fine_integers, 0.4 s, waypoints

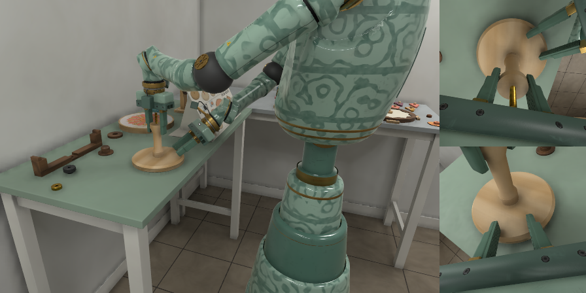R 452 28 35, 68 47 -57, 56 -83 0, 44. L 508 66 111, -1 1 -100, -97 22 1, 41. Base. Camera 101 908 434, 21 -90 -38, -97 -24 2
45172,2760,3499,-24483,-7565,-12815,4412,50766,6584,11148,19542,-24529,-196,4075,0,0,0

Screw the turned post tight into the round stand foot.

45110,2637,3073,-24567,-7542,-12669,4412,50848,6639,11142,8197,-30237,-90,3082,-1,0,0
